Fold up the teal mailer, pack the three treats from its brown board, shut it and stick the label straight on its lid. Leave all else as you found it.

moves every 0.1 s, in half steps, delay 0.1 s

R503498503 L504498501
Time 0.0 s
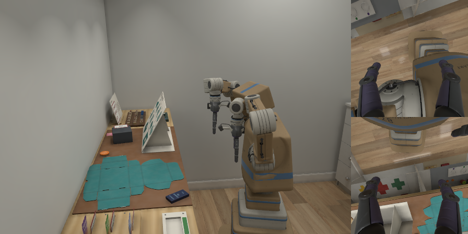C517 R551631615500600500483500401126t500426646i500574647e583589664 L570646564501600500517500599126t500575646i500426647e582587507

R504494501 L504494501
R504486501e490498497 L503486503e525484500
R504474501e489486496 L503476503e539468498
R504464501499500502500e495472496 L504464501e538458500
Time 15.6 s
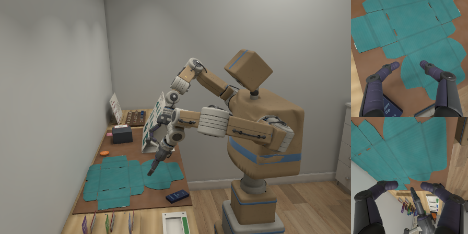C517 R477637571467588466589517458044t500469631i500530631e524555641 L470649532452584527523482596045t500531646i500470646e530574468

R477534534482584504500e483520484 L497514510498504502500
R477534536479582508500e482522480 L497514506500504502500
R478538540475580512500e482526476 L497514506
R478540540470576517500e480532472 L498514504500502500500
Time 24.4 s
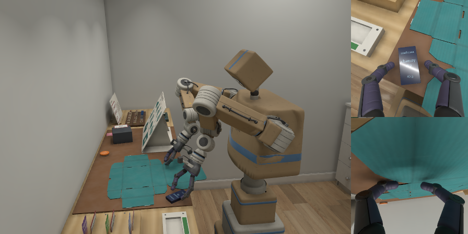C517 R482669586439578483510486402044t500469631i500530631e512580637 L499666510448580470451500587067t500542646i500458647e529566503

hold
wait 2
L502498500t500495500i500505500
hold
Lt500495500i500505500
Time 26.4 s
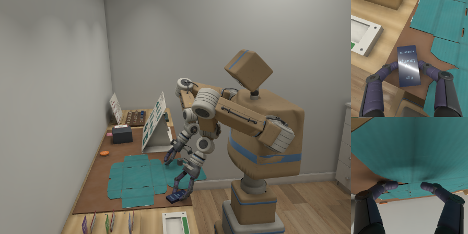C517 R482669586439577483510486402044t500469631i500530631e512580637 L499667510448580470451500587041t500526646i500469647e528567503

L502482500
L500464500t500494498i500510498
L488448497500502500500t500493498i500511498
L472444494500506502500t500492497i500512497
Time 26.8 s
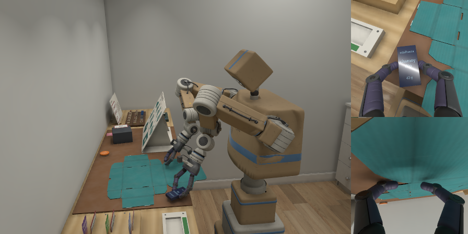C517 R482669586439577483510486402044t500469631i500530631e512580637 L498662510448580471451500587040t500526646i500469647e530564502

L441462487500514504500t500491498i500514497e510482453
L413484480497520506500t500490497i500516496
L402494477497524506500e486530429
L398496477499524508500e482552412
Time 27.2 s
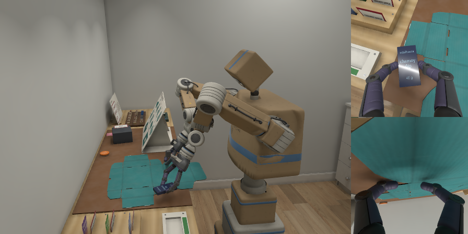C517 R482669586439577483510486402044t500469631i500530631e512580638 L483656507443578476461500592040t500525646i500469646e532560492

L398498475499524508500e485558414
L400500473497524508500e490560427
L400498475497524508500
L398498475499524508500
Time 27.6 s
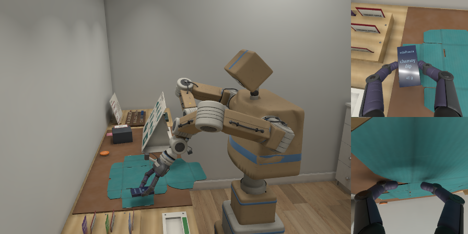C517 R482669586439577483510486402045t500469631i500530631e512580637 L461656503436576486478500598040t500525646i500469646e529571475

L398498477499526508500e492550471
Rt500499501 L402500477499524508500e489552485
L406504478499522508500e486550503
L419512483499520508500e483556511
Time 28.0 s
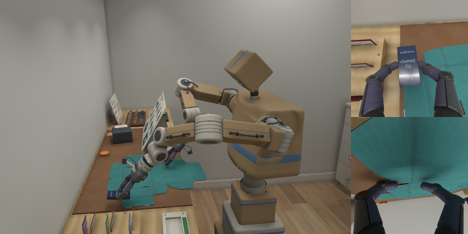C517 R482669586439578483510486402045t500469631i500530631e512580637 L438656498432573497495500600040t500525646i500469646e527580470

L451530490499514506500e485556511
L484542497e487548509
L498538500
L502526502
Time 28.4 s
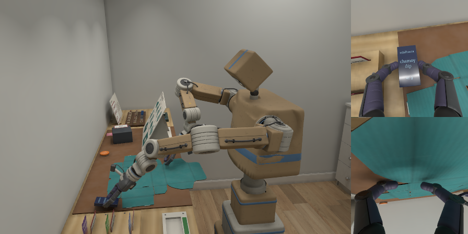C517 R482669586439578483510486402045t500469631i500530631e512580637 L428664496430571503504500600040t500525646i500469646e524592472

L504512502
hold
hold
hold
hold
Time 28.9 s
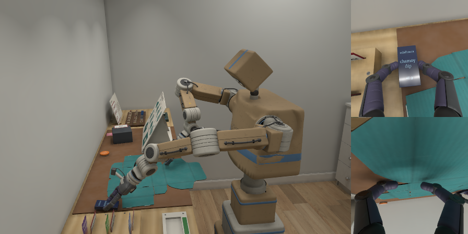C517 R482669586439577483510486402045t500469631i500530631e512580637 L428666496430571503504500600040t500525646i500469646e524593472

Rt500499501 Lt500493498i500512497
Lt500498499i500504499
Lt500501500i500499500
Lt500503500i500497500
Lt500505500i500495500
Lt500511500i500492500
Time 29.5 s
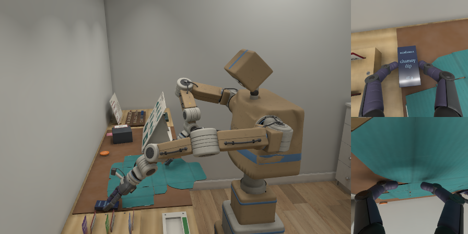C517 R482669586439578483510486402045t500469631i500530631e512580637 L428666496430571503504500600045t500528646i500467646e524593472

Lt500508500i500497500
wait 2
Li500501500
hold
L502494500
L504486500
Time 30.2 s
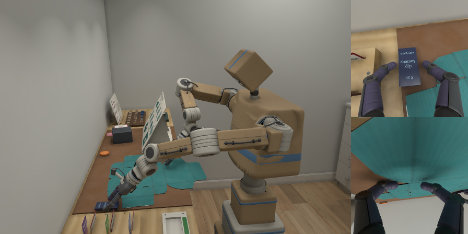C517 R482669586439578483510486402045t500469631i500530631e512580637 L428666496430571503504500600058t500537646i500463646e524593472

L508470501
L510458501
L512452501
L512454501
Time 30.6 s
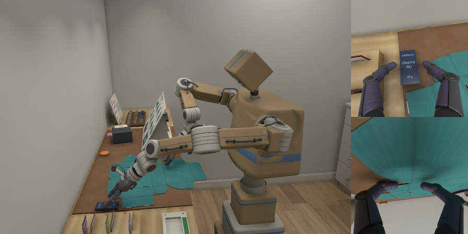C517 R482669586439578483510486402045t500469631i500530631e512580637 L430660496429571503504500600057t500537646i500463646e526588470

L508470501
hold
Rt500500501
hold
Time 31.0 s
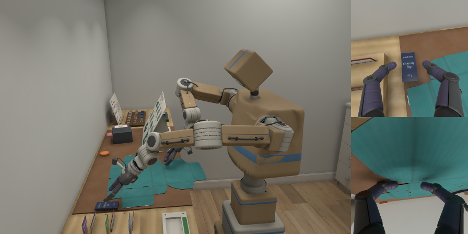C517 R482669586439578483510486402045t500469631i500530631e512580637 L430655496430571503504500600057t500537646i500463646e526585469

L505498507t500495500i500505500
Rt500499501 L517504536507506495500
L526512565513512487500t500495500i500505500
L531516577517514485500i500505499
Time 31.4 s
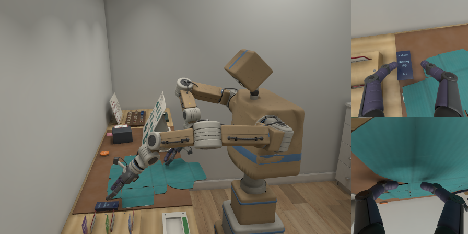C517 R482669586439578483510486401044t500469631i500530631e512580637 L433656501432573507506497600050t500533646i500467647e526585469

L530520575517514485500t500489497i500517496
L522528552511510489500t500495499i500506499
L512532525505504494500t500502501i500497501
L509530511502502498500i500492502
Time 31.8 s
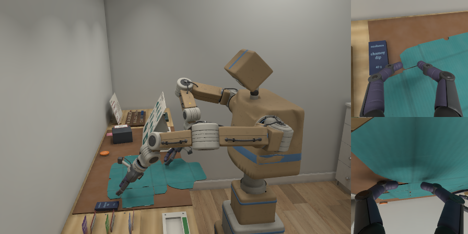C517 R482669586439578483510486402044t500469631i500530631e512580637 L438662514440578519514486598032t500526645i500477645e525588472

L510524503t500504501
L514512501
L518502502
Rt500498501 L516500501
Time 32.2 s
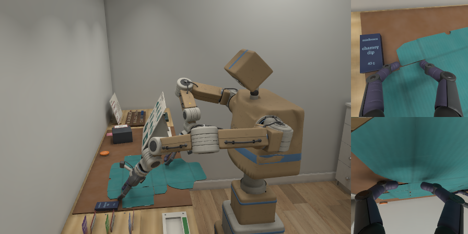C517 R482669586439578483510486402044t500469631i500530631e512580637 L439666515440577520514486598044t500531646i500471646e524591472

Li500499501
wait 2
Li500498501
B499501500
B497501500
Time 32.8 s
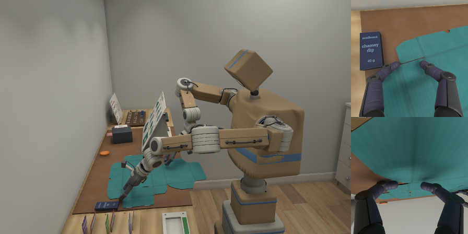C517 R482669586439577483510486402045t500469631i500530631e512580637 L441666515440577520514486598044t500531646i500470647e525590471

Li500498500 B496501500
Li500497500 B495502500
B494503500
L504500498 B492504500
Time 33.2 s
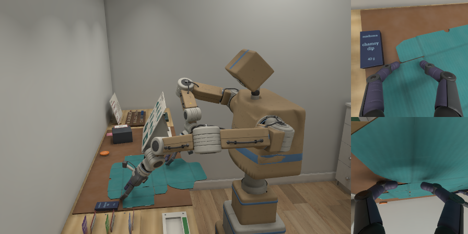C517 R484669585439577483510486402046t500468631i500530631e514580637 L442666515440577520515486598044t500531646i500470646e527590470

B492504500
Rt500501500 B491504500
Li500497501 B491504500
B491504501
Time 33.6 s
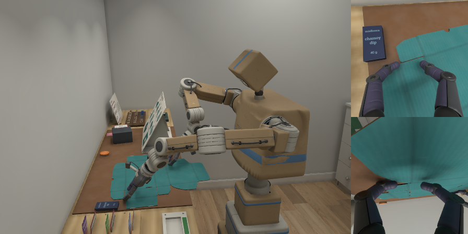C517 R488669584439577483510486402046t500468631i500530631e518580635 L446666513440577520514486598044t500531646i500470646e531590469

B491504501
L504500498 B490504500
B491504500
Rt500501501 Li500497500 B492504500
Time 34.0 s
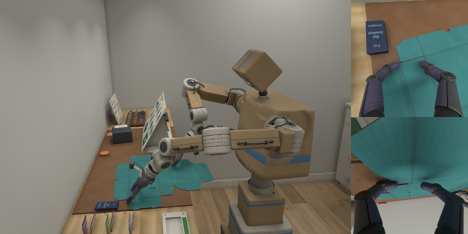C517 R492669582439577483510486402045t500468631i500530631e522580634 L450666512440577520514486598045t500531646i500470647e535590467

B493503500
B494502500
B494502500
B495502500
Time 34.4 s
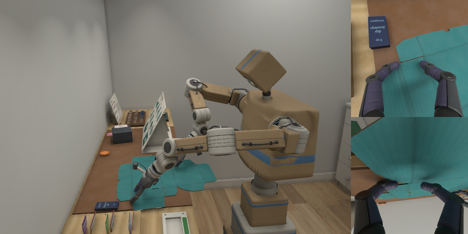C517 R495669581439577483510486402045t500469632i500530631e525580633 L453666511440577520514486598045t500531646i500469646e538590466

hold
B499501500
B496502500
Li500498501 B487506500
